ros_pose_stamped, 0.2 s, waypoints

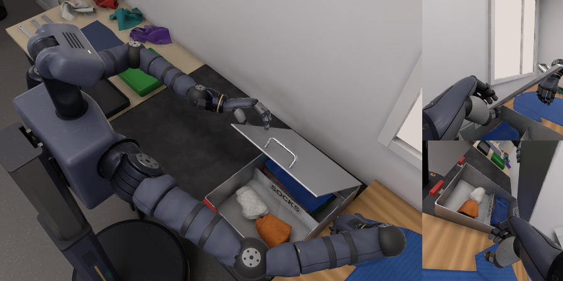R 416 -646 1013, 4 -9 -100, 33 94 -7, 24, tips 15 27 124, 21 67 125, 4 66 125, -13 67 122, -27 69 109. L 487 -268 1117, 3 -83 -55, -75 35 -56, 15, tips 15 -32 124, 21 -61 125, 4 -62 125, -12 -62 122, -28 -65 109. Base. Camera -146 -738 2062, 41 45 -79, 73 -68 -1
right_pose: {position: {x: 0.4159, y: -0.6457, z: 1.0131}, orientation: {x: 0.166, y: 0.985, z: -0.039, w: 0.028}}
right_gripper: {position: 0.0242}
right_thumb: {thumb_x: 0.0148, thumb_y: 0.0271, thumb_z: 0.1244}
right_index: {index_x: 0.0209, index_y: 0.0666, index_z: 0.1254}
right_middle: {middle_x: 0.0040, middle_y: 0.0661, middle_z: 0.1250}
right_ring: {ring_x: -0.0125, ring_y: 0.0669, ring_z: 0.1219}
right_little: {little_x: -0.0275, little_y: 0.0692, little_z: 0.1092}
left_pose: {position: {x: 0.4870, y: -0.2676, z: 1.1172}, orientation: {x: 0.368, y: -0.800, z: 0.437, w: 0.184}}
left_gripper: {position: 0.0145}
left_thumb: {thumb_x: 0.0148, thumb_y: -0.0320, thumb_z: 0.1243}
left_index: {index_x: 0.0212, index_y: -0.0614, index_z: 0.1254}
left_middle: {middle_x: 0.0039, middle_y: -0.0616, middle_z: 0.1253}
left_ring: {ring_x: -0.0123, ring_y: -0.0624, ring_z: 0.1219}
left_little: {little_x: -0.0278, little_y: -0.0646, little_z: 0.1089}
base: {forward: 0.0000, left: 0.0000, turn_left: 0.000}

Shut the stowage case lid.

right_pose: {position: {x: 0.4161, y: -0.6459, z: 1.0130}, orientation: {x: 0.166, y: 0.985, z: -0.039, w: 0.028}}
right_gripper: {position: 0.0241}
right_thumb: {thumb_x: 0.0148, thumb_y: 0.0272, thumb_z: 0.1244}
right_index: {index_x: 0.0209, index_y: 0.0664, index_z: 0.1254}
right_ring: {ring_x: -0.0125, ring_y: 0.0664, ring_z: 0.1218}
right_little: {little_x: -0.0275, little_y: 0.0694, little_z: 0.1092}
left_pose: {position: {x: 0.4650, y: -0.2675, z: 1.1035}, orientation: {x: 0.339, y: -0.821, z: 0.430, w: 0.160}}
left_gripper: {position: 0.0123}
left_thumb: {thumb_x: 0.0147, thumb_y: -0.0339, thumb_z: 0.1236}
left_index: {index_x: 0.0212, index_y: -0.0606, index_z: 0.1254}
left_middle: {middle_x: 0.0039, middle_y: -0.0614, middle_z: 0.1246}
left_ring: {ring_x: -0.0123, ring_y: -0.0622, ring_z: 0.1218}
left_little: {little_x: -0.0270, little_y: -0.0644, little_z: 0.1089}
base: {forward: 0.0002, left: 0.0000, turn_left: 0.000}
